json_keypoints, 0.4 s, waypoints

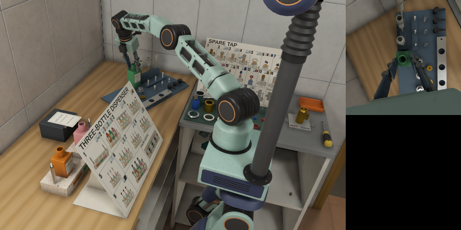R 612 -447 988, -4 -34 -94, -99 14 -1, 42. Base. Camera -11 902 1722, 23 -79 -57, -95 -32 7
{"arm": {"points": [616.7, -405.9, 1100.4, 642.3, -451.0, 987.9, 581.2, -442.5, 987.5]}, "base": [0.0, 0.0, 0.000]}

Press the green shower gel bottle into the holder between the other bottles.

{"arm": {"points": [616.6, -406.0, 1100.4, 629.9, -449.3, 987.8, 593.5, -444.2, 987.6]}, "base": [0.1, -0.1, 0.000]}
